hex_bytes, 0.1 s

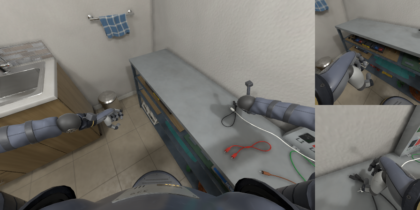R 542 535 419, 10 82 57, 98 0 -17, 13, tips 17 27 106, 17 67 108, 6 43 74, -10 40 66, -21 39 59. L -194 506 280, 57 82 -8, -14 0 -99, 13, tips 17 -27 107, 17 -67 107, 7 -44 74, -10 -40 66, -22 -39 60. Base. Head -2 52. Camera 596, 0 79 62, 100 0 0

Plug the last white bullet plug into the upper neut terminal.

8227F785A800800800DCC800800800800800800800800800800800800800800800800800800800800800DC3800800800800800800800800800800800800800800800800800800800800
